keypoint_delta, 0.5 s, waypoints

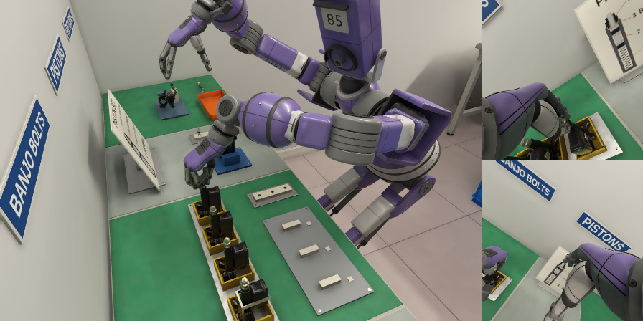R -159 309 844, 0 100 0, -94 0 -35, 96, tips 15 -12 123, 21 106 124, 4 106 125, -13 107 122. L -129 554 655, 1 100 0, 90 -1 43, 5, tips 16 -36 124, 24 -55 126, 6 -56 125, -10 -41 60. Base. Camera 1491, -2 59 80, 100 4 0

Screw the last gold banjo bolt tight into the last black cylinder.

R501499501 L500500498495500478506500521t501487496i498508497m500506497r500499497 B500500500
